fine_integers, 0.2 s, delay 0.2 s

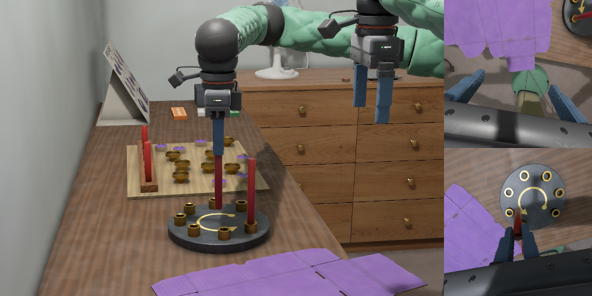R 758 106 206, 0 0 -100, -10 -99 0, 15. L 518 294 324, 0 0 -100, 0 -100 0, 110. Base. Camera 843 1270 548, -8 -96 -28, -100 8 0
75753,10558,20639,31331,-1567,-7,1459,51755,29367,32407,-31406,-25,40,11000,0,0,0

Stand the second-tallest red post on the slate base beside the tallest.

74812,13859,18308,31372,-1522,39,745,51759,29338,32409,-31414,-22,38,11000,1,-7,-6
